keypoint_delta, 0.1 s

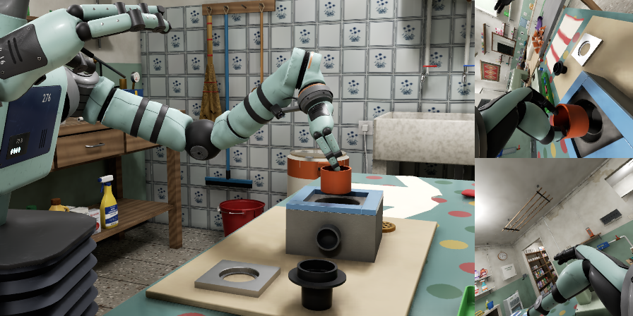R -108 -27 508, 56 3 83, 76 -42 -49, 81, tips 13 -10 103, 18 89 104, 3 90 105. L 173 166 950, 40 92 -3, 10 -1 99, 13, tips 13 -21 104, 13 -57 105, 5 -37 61. Camera 326, 0 16 99, 100 1 0

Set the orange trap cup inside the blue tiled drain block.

R500500500 L500504499501500508500500492t500506501i499494501m499500501
